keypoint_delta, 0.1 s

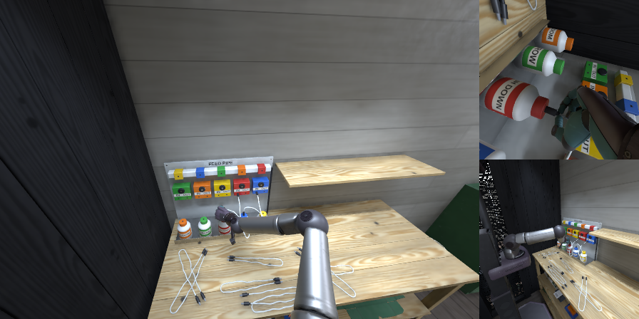R -93 754 716, 12 48 87, -99 0 14, 0, tips 18 37 104, 19 57 107, 7 43 69, -10 41 61, -22 40 54. Base. Camera 929, 0 47 88, 100 0 0

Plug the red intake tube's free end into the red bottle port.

R501498500516499498484499503t499486504i498513501m500499503r500499504l501499505 B500500500
